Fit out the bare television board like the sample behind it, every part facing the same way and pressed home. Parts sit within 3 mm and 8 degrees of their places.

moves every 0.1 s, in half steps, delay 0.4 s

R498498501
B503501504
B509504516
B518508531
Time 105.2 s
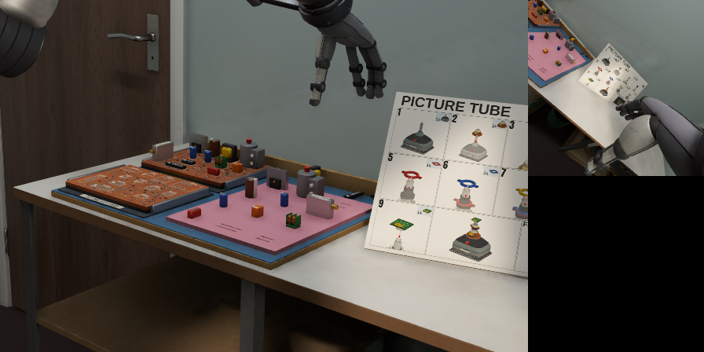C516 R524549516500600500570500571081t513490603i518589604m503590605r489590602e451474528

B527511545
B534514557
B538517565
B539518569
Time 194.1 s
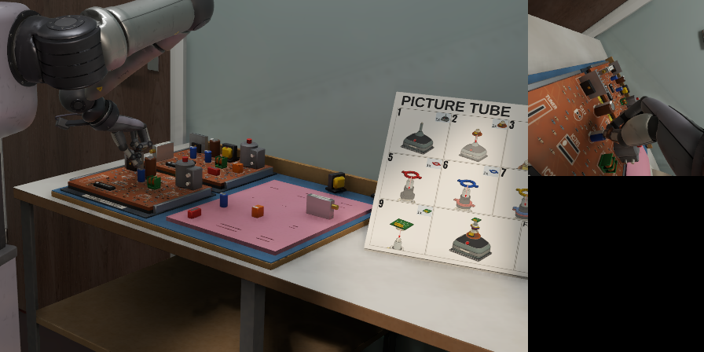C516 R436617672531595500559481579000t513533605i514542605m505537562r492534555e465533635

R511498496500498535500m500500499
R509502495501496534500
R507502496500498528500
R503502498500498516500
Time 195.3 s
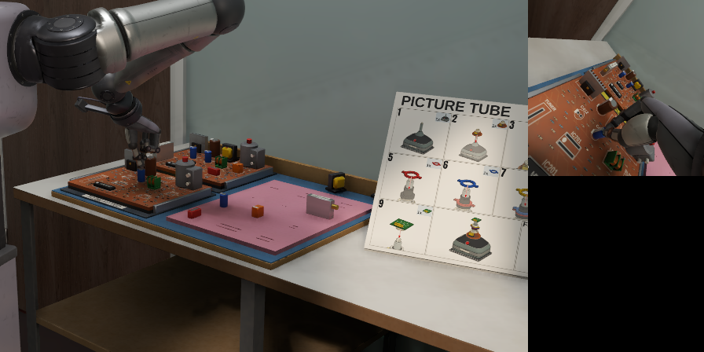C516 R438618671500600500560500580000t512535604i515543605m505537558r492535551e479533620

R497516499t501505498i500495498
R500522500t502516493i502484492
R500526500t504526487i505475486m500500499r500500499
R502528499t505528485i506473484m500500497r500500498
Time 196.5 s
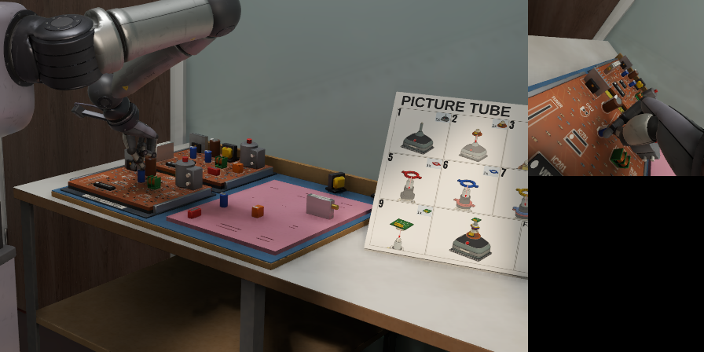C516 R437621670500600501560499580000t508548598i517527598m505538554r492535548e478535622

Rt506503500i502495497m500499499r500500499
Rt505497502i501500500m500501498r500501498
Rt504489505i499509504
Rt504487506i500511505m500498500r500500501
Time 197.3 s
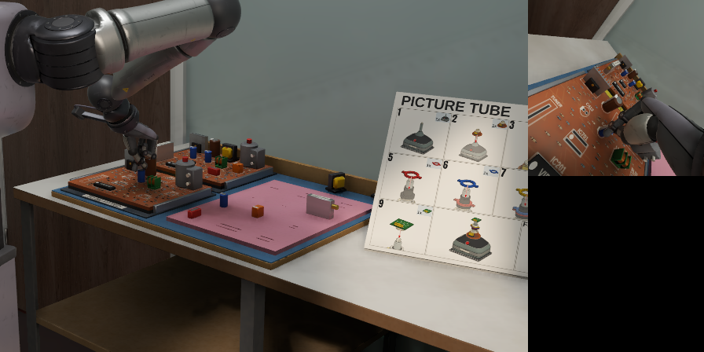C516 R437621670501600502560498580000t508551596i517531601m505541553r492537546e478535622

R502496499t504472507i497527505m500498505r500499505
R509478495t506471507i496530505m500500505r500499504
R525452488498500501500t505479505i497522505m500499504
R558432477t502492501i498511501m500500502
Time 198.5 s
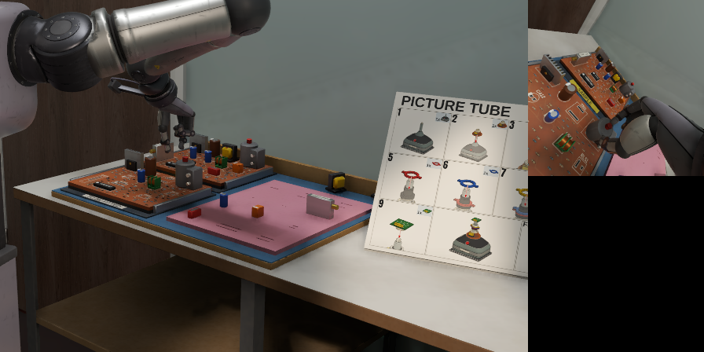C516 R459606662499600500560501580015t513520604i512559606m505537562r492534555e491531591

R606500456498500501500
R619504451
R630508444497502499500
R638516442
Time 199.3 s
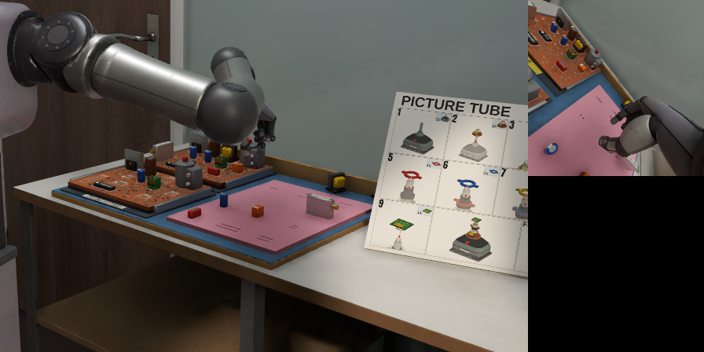C516 R496604646498600499561502579015t513521605i513559606m505537563r492534555e486566551

R543546482e499506503
R517532493e499506503
Re498506501
hold
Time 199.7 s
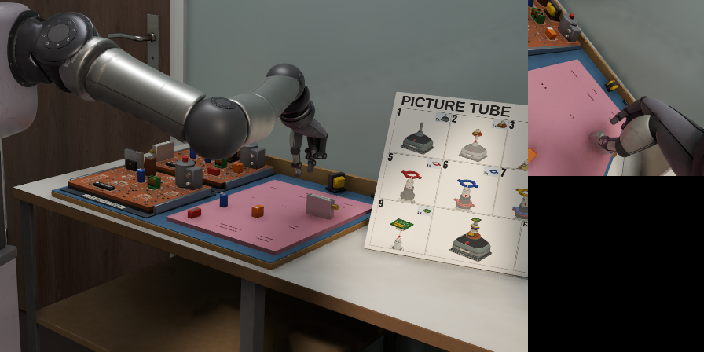C516 R521609635498600498561502579015t513521605i513559606m505537563r492534555e482569547

hold
hold
hold
hold
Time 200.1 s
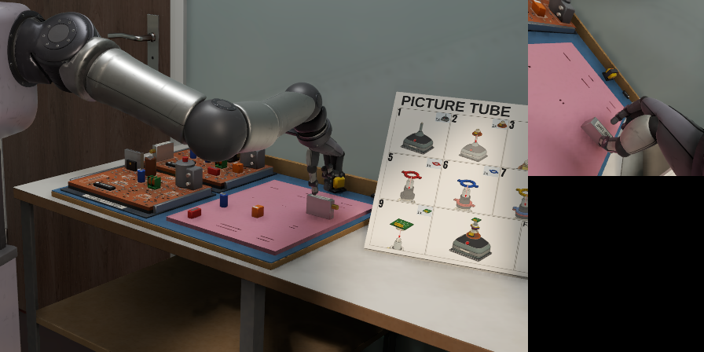C516 R529617632499600498562503578015t513521605i513559606m505537563r492534555e482570547

R498498504
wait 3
R497510502502500499500
R497520502
R496528500503502498500
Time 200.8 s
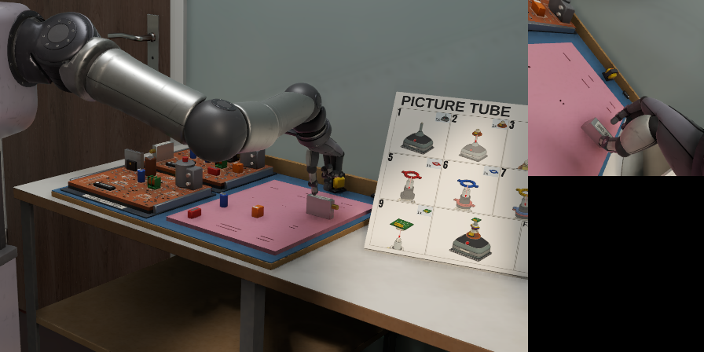C516 R529617632499600498562502578015t513521605i513559606m505537563r492534555e482570547

R497528502
R496524500
R498516501
hold
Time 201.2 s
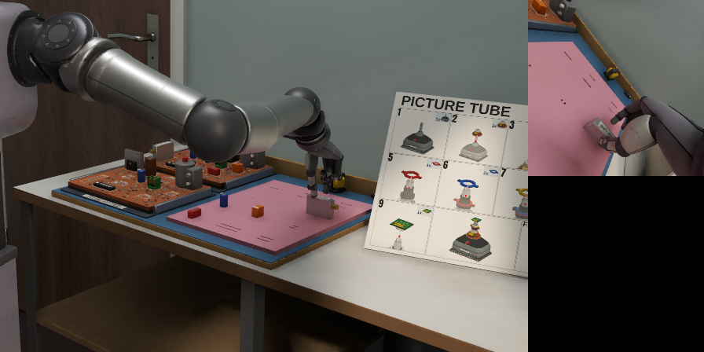C516 R529619632499600499562501578015t513521605i513559606m505537563r492534555e482570547

hold
R498500501
hold
hold
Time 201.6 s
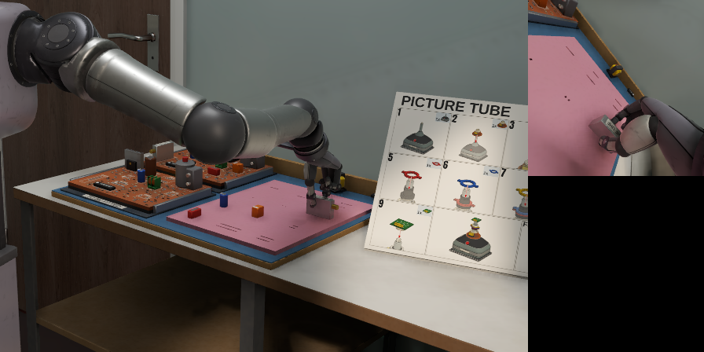C516 R528623632500600500563500578015t513521605i513559606m505537563r492534555e482571547

Rt500504500i500496500
R498498501t500505500i500495500
Rt500505500i500495500
Rt500505500i500494500
Rt500505500i501494500
Rt500505500i501494500
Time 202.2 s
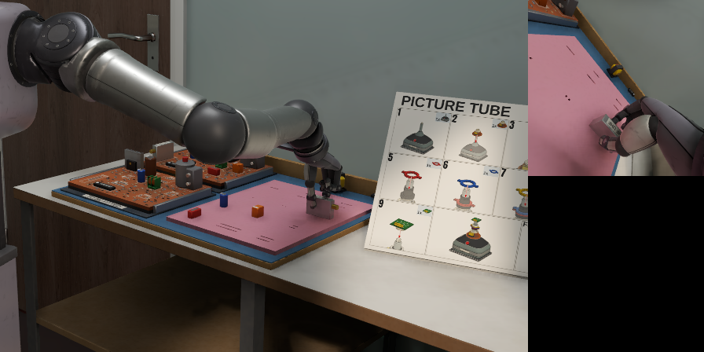C516 R528624632500600500563500578012t513522605i513557606m505537563r492534555e482571547

Rt500503499i501496499
Rt501512496i502487495m500500498r500500499
Rt502520492i503480491m500500497r500500497
Rt502523490i504478489
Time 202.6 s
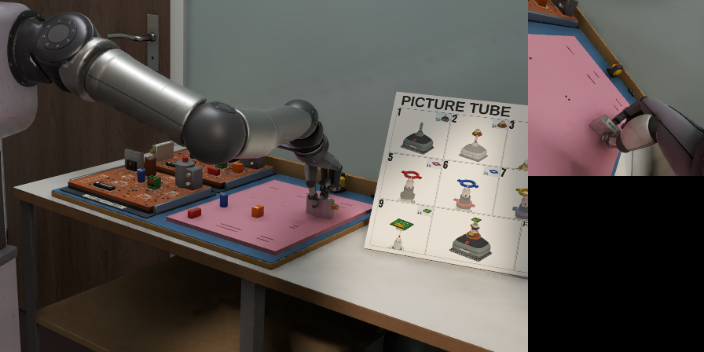C516 R528623633500600500563500578005t513527605i513551606m505537563r492534555e482571547

R498498501t502523490i502478489m500500497
R497494502i499478489m500500497r500500498
R498486501r500500498
R498478501t504522491i503478490m500500497r500500498
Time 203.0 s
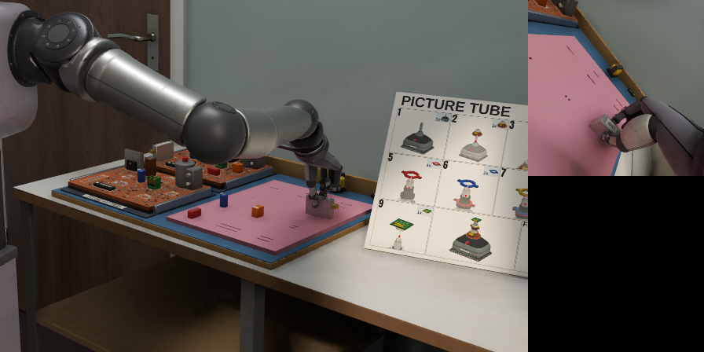C516 R528623632500600500563500578002t514529604i518549606m505537561r492534553e482571547

R497466502
R484446505500504500500m500500498r500500498
R469428511500512500500m500500498e498502497
R446424518500520500500
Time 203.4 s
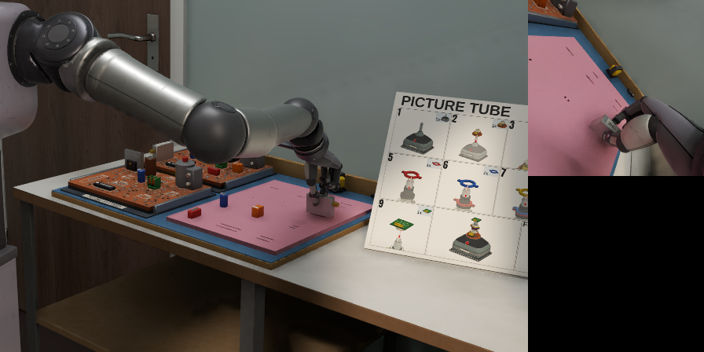C516 R528622633500600500563500578002t512529604i514549605m505537557r492534551e482571547

R427432527500528500500m500500498r500501498
R418448530500532500500
R413462530500534500500
R413472530500532500500
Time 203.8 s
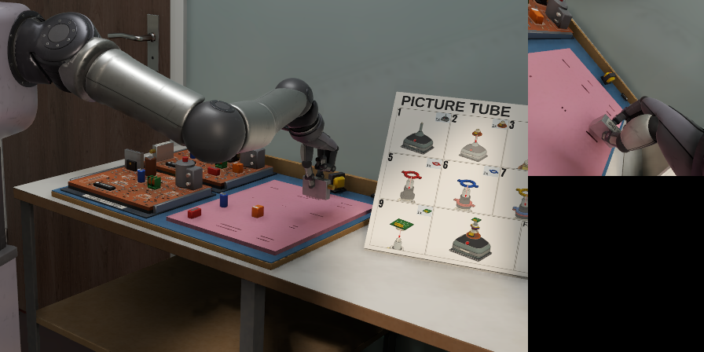C516 R525612634500600500566500575002t513529604i514549605m505537555r492534549e482570546

R414478532500532500500m500501499r500501499
R418482530500530500500
R421486528500530500500
R425488526501528502500
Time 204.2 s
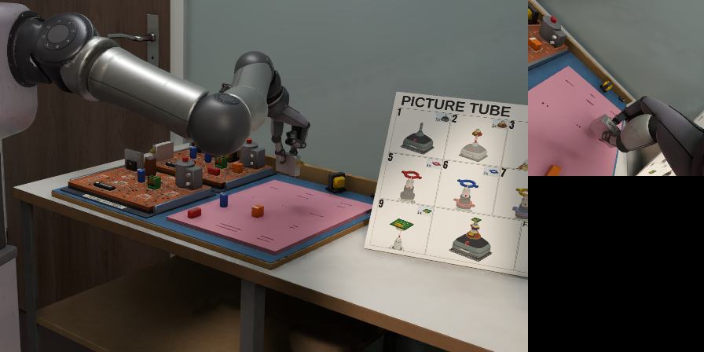C516 R510603639500600500579500561002t513529604i514549605m505537553r492535547e484568549

R429490525501528502500
R431492524501528502500e515392589
R429494525498528501500e504386602
R423494527498530501500
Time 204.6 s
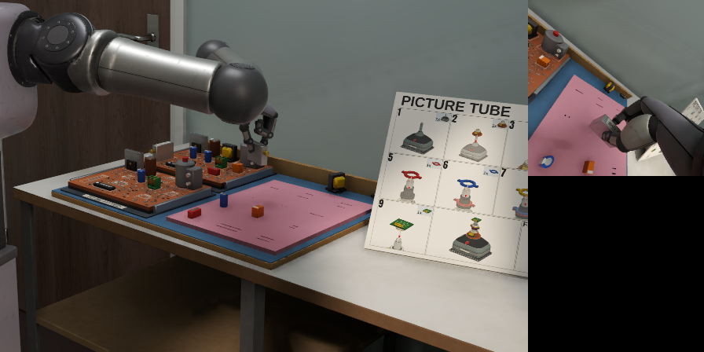C516 R496600644500600500589500545003t513529604i514549605m505538553r492536546e490558557

R415496529500532500500
R405496533500536500500
R396498536500540500500
R381500542500546500500
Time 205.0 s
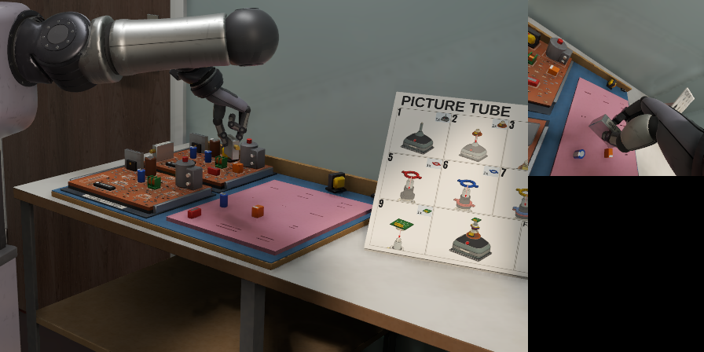C516 R483599649500600500596500529003t513529604i514549605m505538553r492536546e493539573

R368504548501550502500t505522490
R358508551501554502500e406498648
R351514551501556502500e396518638
R348522550500556500500e389534626
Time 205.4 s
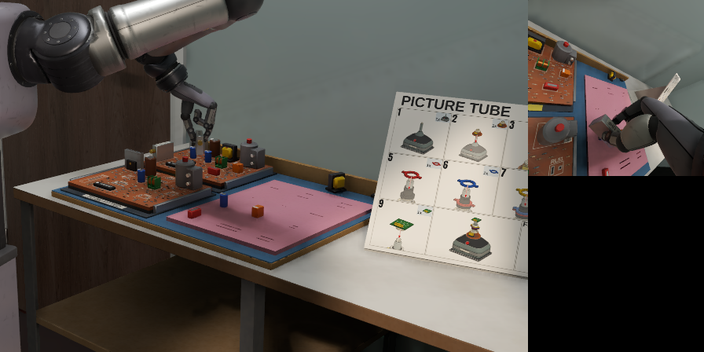C516 R467599655500600500600500506003t513529604i514549605m505538553r492536546e487524597

R350532549500556500500
R358550547500552500500t501521492
R371564541501548502500
R408568529501534502500
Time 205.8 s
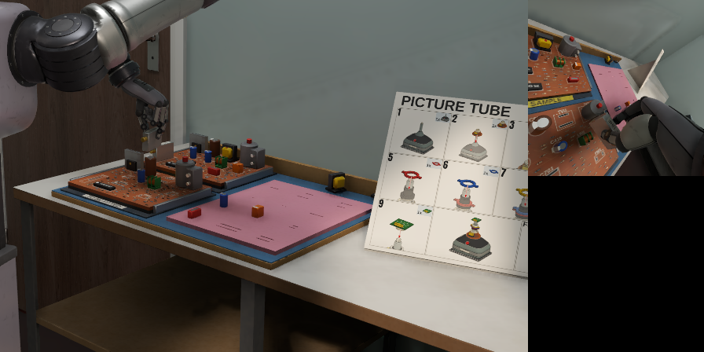C516 R441601664500600500596500472002t516530604i514550606m505538553r492536546e471522625

R447560517503520501500
R481542507
R494524501t500521491
hold
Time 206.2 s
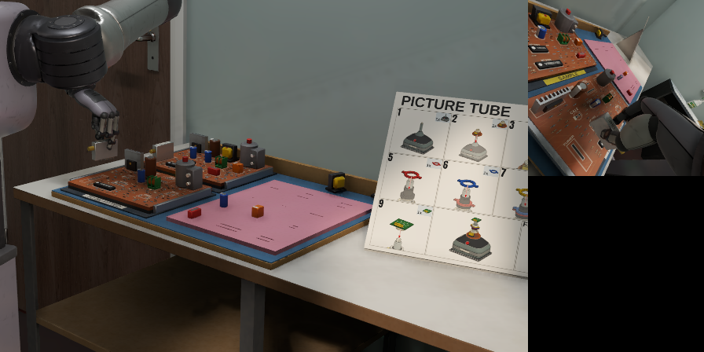C516 R417611672500600499582500443002t516529604i513550606m505538552r492536546e450532643

hold
hold
hold
hold
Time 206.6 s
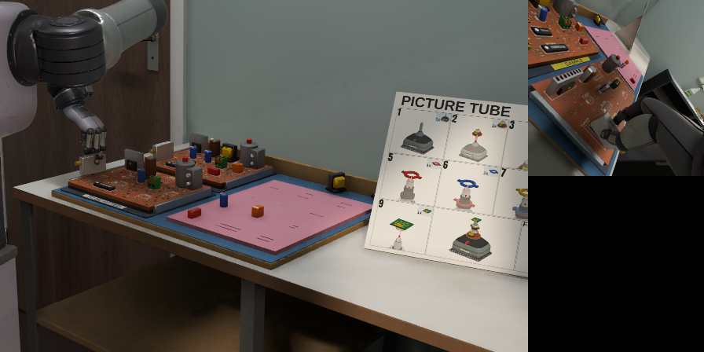C516 R412618674500600500579500438002t516529604i513550606m505538552r492536546e443539647

R501498497500502500500
hold
hold
Rt499521491i504477489
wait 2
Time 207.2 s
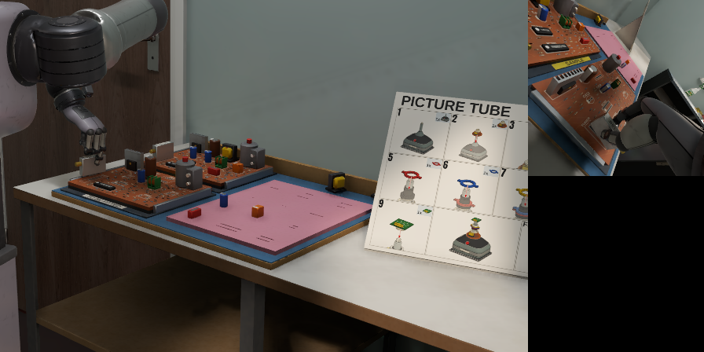C516 R412618674500600500579500438002t516530604i513550606m505538552r492536546e443540647

R499500498499494498500
R499502498499488498500
R499504498497484499500
R499504498497482499500
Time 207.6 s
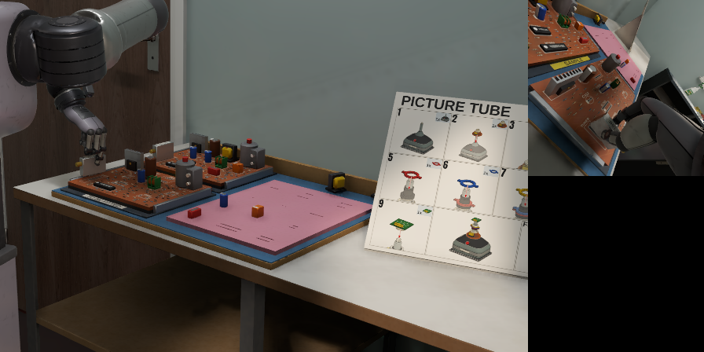C516 R413618674500600500578500438002t514529604i514550606m505538552r492536546e443539647

R499502498497482499500
R496502498499484498500
R497504499t505521491
R497508499
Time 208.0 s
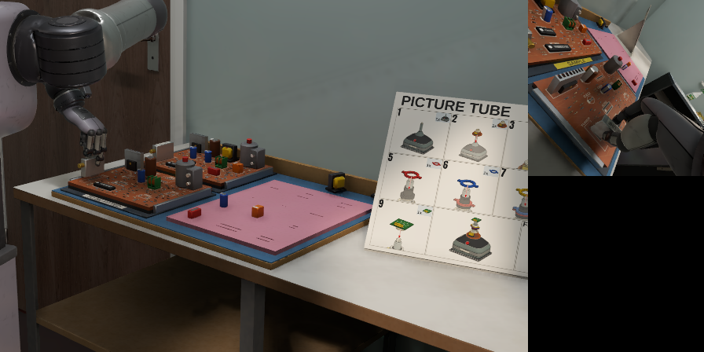C516 R413619674500600499582499442002t512530604i514550606m505538552r492536546e443539647

R499510498
R499510498
hold
hold
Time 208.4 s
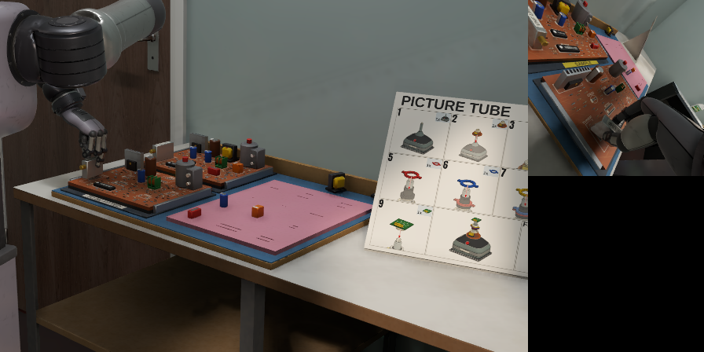C516 R412619674501600499587498450002t512530604i514550606m505538552r492536546e442539647

R500502500
R499498498
R499496498
R499496498
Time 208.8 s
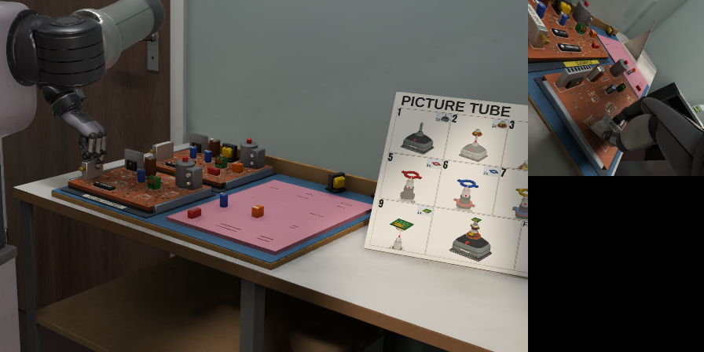C516 R412620673501600499587498451002t513529604i514550605m505538552r492536546e441540647

hold
hold
hold
R501498502498508501500
R501496502495516503500
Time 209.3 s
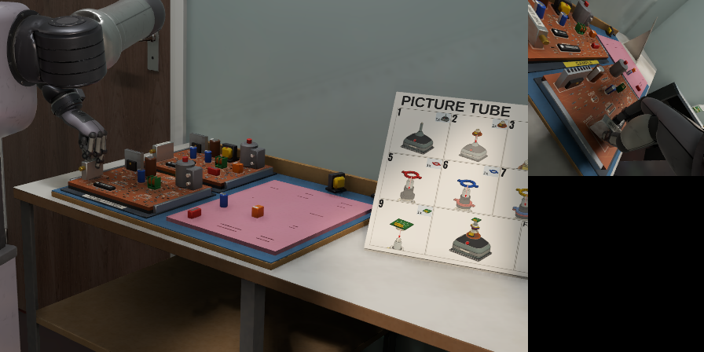C516 R412620673501600498587498451002t513529604i514550605m505538552r492536546e441540647

R502496503493522504500
R502496503493524504500
R502498503495524503500
R501498502495522503500
R500502500497516502500
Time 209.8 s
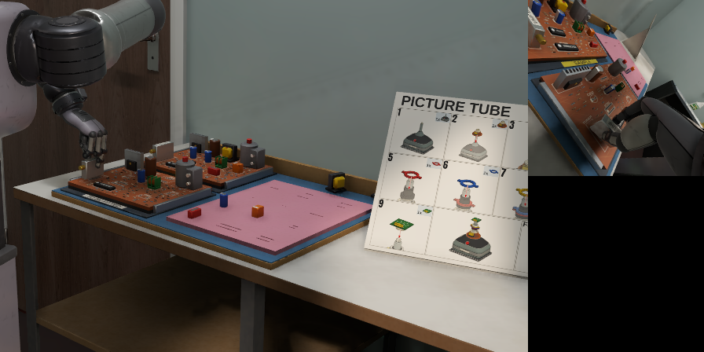C516 R413619674500600497585498447002t513529604i514550605m505538552r492536546e442540647

R500504500
R502506499
R502504499
R500504500
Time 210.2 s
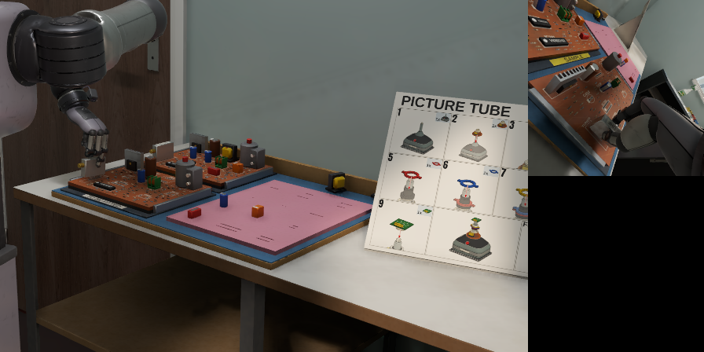C516 R413619674497600493576498435002t513529604i514550605m505538552r492536546e442542647

R498502501t506522491i504478490
R497502499
hold
R498502497
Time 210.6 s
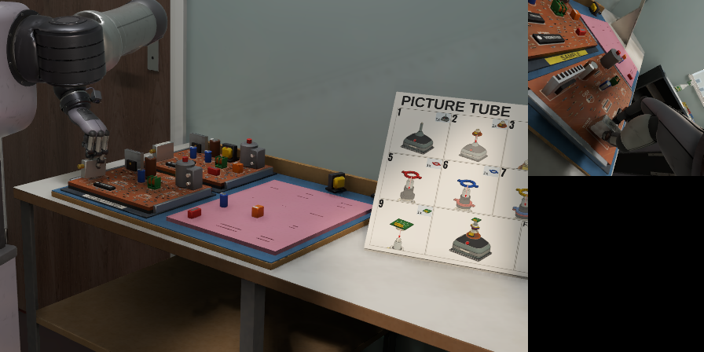C516 R413620674497600493574498432002t512529604i514550605m505538552r492536546e443543647

R501502497
hold
R503502498
R502504499
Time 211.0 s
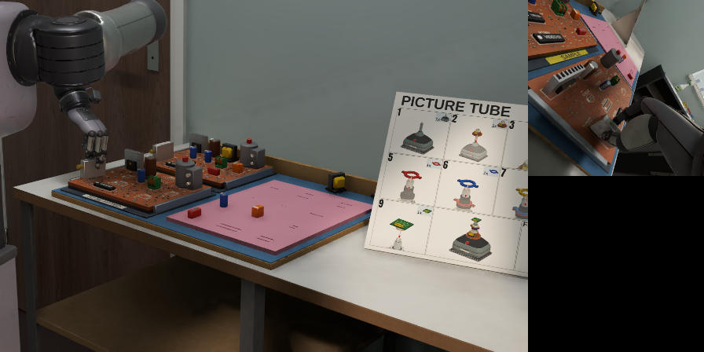C516 R413620674497600493574498432002t513529604i513549605m505538552r492536546e442543647

R500506500
hold
hold
R499496498
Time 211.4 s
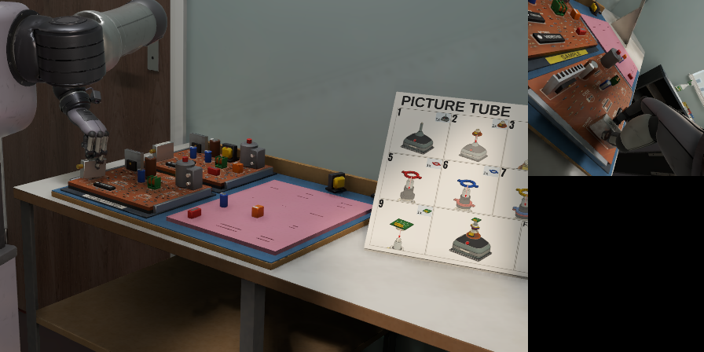C516 R413620674497600493574498432002t514529604i513549605m505538552r492536546e443543647

R500492500
R500490500
R499490498
hold
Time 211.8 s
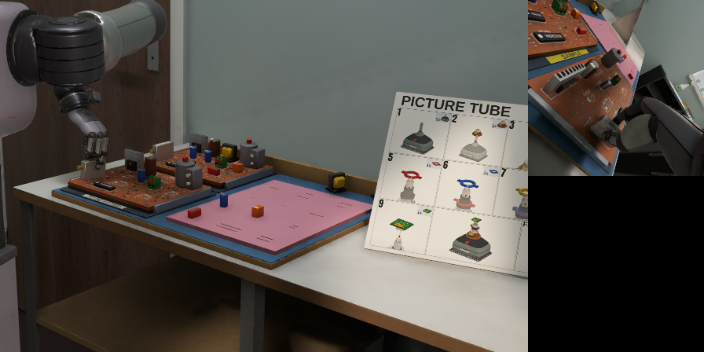C516 R413621674497600493574498433002t513529604i513550605m505538552r492536546e442543647

hold
hold
Rt500522491
hold
